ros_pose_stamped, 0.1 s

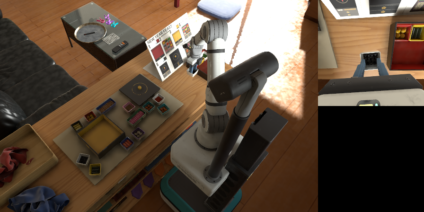R 454 -325 121, 1 0 -100, 9 -100 0, 34. Base. Camera -212 643 1308, 42 -41 -81, -70 -71 0
pose: {position: {x: 0.4544, y: -0.3246, z: 0.1207}, orientation: {x: -0.999, y: -0.045, z: -0.003, w: 0.000}}
gripper: {position: 0.0339}
base: {forward: 0.0000, left: 0.0000, turn_left: 0.000}

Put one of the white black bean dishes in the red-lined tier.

pose: {position: {x: 0.4642, y: -0.3813, z: 0.1205}, orientation: {x: -1.000, y: -0.023, z: -0.001, w: -0.001}}
gripper: {position: 0.0378}
